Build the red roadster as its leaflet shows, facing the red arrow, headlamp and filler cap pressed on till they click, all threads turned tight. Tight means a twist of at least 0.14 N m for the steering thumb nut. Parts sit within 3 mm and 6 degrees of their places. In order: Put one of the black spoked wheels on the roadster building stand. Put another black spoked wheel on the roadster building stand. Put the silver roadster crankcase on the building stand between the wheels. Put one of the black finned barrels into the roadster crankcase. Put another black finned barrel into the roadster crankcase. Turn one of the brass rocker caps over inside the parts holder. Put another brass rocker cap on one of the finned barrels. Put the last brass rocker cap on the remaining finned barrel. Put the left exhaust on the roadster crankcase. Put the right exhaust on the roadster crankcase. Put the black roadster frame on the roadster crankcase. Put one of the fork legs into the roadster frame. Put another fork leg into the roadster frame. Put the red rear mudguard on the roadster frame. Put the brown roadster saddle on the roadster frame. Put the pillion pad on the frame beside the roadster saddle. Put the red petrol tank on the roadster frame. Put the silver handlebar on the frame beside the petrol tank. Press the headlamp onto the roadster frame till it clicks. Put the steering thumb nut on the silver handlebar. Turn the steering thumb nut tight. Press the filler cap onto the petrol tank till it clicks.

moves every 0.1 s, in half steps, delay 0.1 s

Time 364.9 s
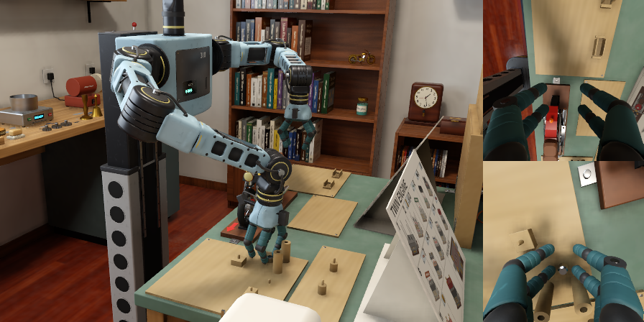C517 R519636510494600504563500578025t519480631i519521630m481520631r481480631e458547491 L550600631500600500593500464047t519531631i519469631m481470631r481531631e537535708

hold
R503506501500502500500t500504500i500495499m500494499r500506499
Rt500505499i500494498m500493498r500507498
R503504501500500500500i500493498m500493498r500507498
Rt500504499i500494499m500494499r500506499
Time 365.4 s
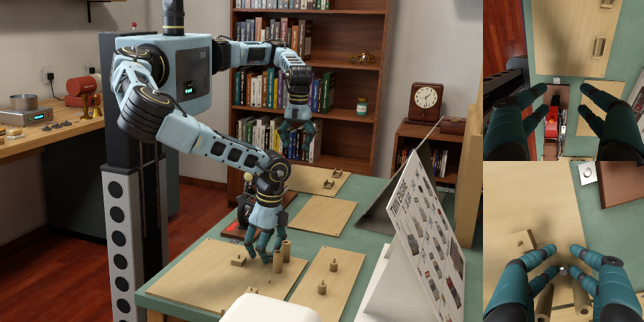C517 R519636510495600504563500578016t519484630i519516629m481515630r481485630e458547491 L550600631500600500593500464047t519531631i519469631m481470631r481531631e537535708

Rm500495499r500505499
Rt500503500m500495499r500505499
hold
Ri500499500
hold
hold
R502504503
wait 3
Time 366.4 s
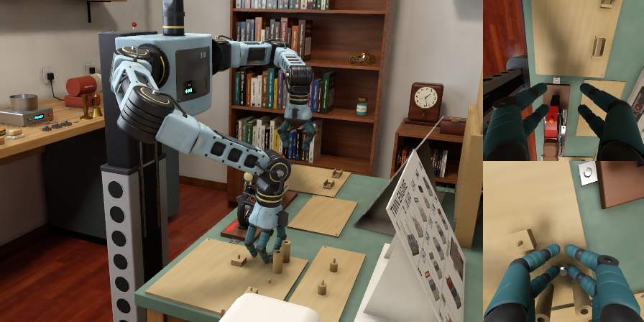C517 R519636510495600504563500578007t519488630i519510629m481514630r481486630e458547491 L550600631500600500593500464047t519531631i519469631m481470631r481531631e537535708

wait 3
R503502501
R503498501
R503494501
R501488502
R502474503
R501458509
R504442519500506500500
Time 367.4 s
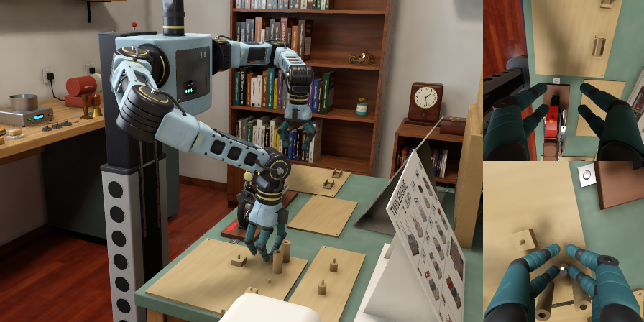C517 R519634510495600504563500578007t519488630i519510629m481514630r481486630e457547491 L550600631500600500593500464047t519531631i519469631m481470631r481531631e537535708

R503430537501514502500
R504420558499522503500e487468492
R502410581499530503500e497468495
R504404597499534503500e502464496
R502400605501538502500
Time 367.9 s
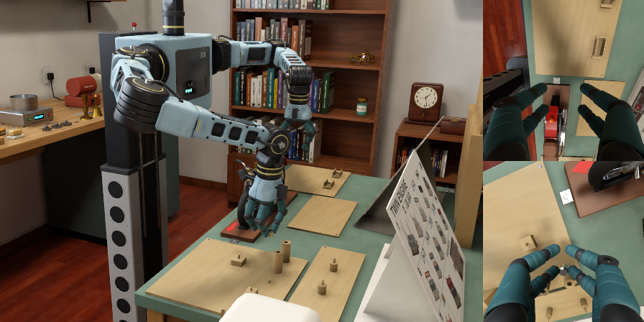C517 R519620518495600504570500571007t519488630i519510629m481514630r481486630e456542490 L550600631500600500593500464047t519531631i519469631m481470631r481531631e537535708

R503402610501540502500
R503404614501542502500
R504414619501542502500
R504422626501542502500
R504434633501540502500e556476525
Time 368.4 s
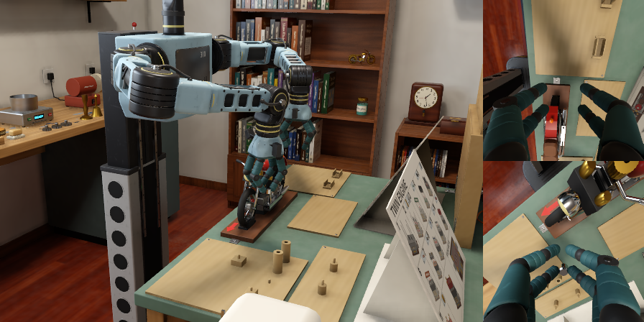C517 R519600539497600505586500550007t519488630i519510629m481514630r481486630e463536492 L550600631500600500593500464047t519531631i519469631m481470631r481531631e537535708

R503448639501540502500e567480534
R504460643503538501500e571482543
R504472643503538501500e572486552 Le514496485
R505480630503534501500
R503490610502528499500
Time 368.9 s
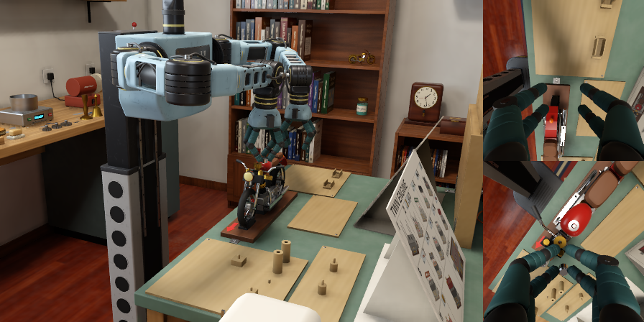C517 R519589565498600506597500525007t519488630i519510629m481514630r481486630e480532501 L550600631500600500593500464047t519531631i519469631m481470631r481531631e537534708

R503506575502520499500
R502520545
R503524522
hold
hold
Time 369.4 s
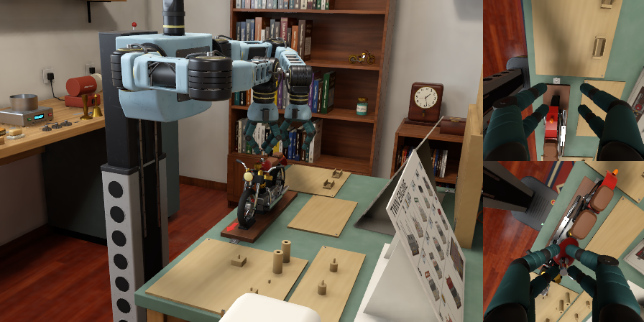C517 R519590580499600507599500512007t519488630i519510629m481514630r481486630e489532510 L550600631500600500593500464047t519531631i519469631m481470631r481531631e538534708

R504504502
hold
hold
hold
hold
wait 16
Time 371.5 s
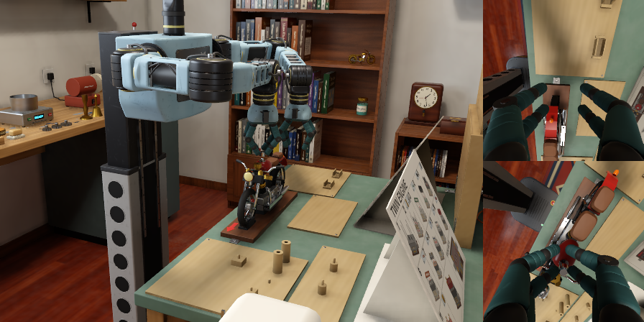C517 R519591580499600507599500512007t519488630i519510629m481514630r481486630e489533510 L550600631500600500593500464047t519531631i519469631m481470631r481531631e538534708

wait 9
R504504502499500503500
R504506502
R506510501
R504514502
R504514502498502501500
R504512502
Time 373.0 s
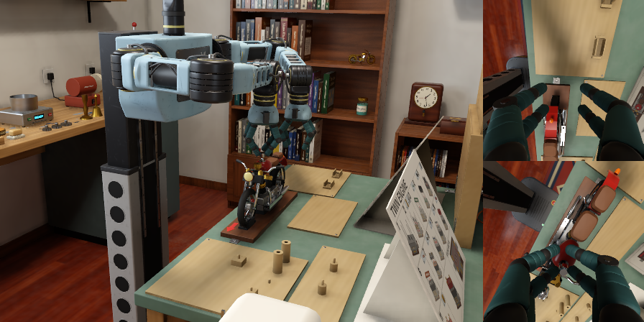C517 R519592580498600507599501512007t519488630i519510629m481514630r481486630e489533510 L550600631500600500593500464047t519531631i519469631m481470631r481531631e538534708

R504512502
R503512501
hold
hold
hold
